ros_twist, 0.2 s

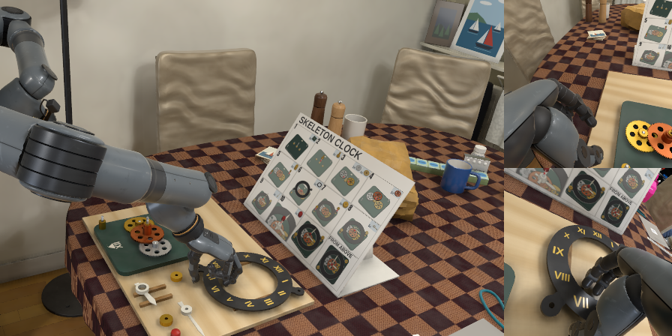R 523 -383 28, -1 3 -100, 88 -48 -3, 47, tips 17 15 124, 26 79 124, 6 79 125, -13 40 67. L 397 -34 153, 18 -51 -84, -87 -48 11, 13, tips 16 -26 123, 25 -67 125, 6 -43 74, -13 -40 67. Base. Camera -12 -1092 736, 59 68 -44, 79 -61 11

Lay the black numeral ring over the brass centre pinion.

right_twist: {linear: {x: -0.001, y: -0.001, z: -0.005}, angular: {x: 0.00, y: 0.00, z: 0.00}}
right_gripper: {position: 0.047}
right_thumb: {thumb_x: 0.000, thumb_y: 0.000, thumb_z: 0.000}
right_index: {index_x: 0.000, index_y: 0.000, index_z: 0.000}
right_middle: {middle_x: 0.000, middle_y: 0.000, middle_z: 0.000}
right_ring: {ring_x: 0.000, ring_y: 0.000, ring_z: 0.000}
left_twist: {linear: {x: 0.000, y: 0.000, z: 0.000}, angular: {x: 0.00, y: 0.00, z: 0.00}}
left_gripper: {position: 0.014}
left_thumb: {thumb_x: 0.000, thumb_y: 0.000, thumb_z: 0.000}
left_index: {index_x: 0.000, index_y: 0.000, index_z: 0.000}
left_middle: {middle_x: 0.000, middle_y: 0.000, middle_z: 0.000}
left_ring: {ring_x: 0.000, ring_y: 0.000, ring_z: 0.000}
cmd_vel: {linear: {x: 0.000, y: 0.000}, angular: {z: 0.00}}
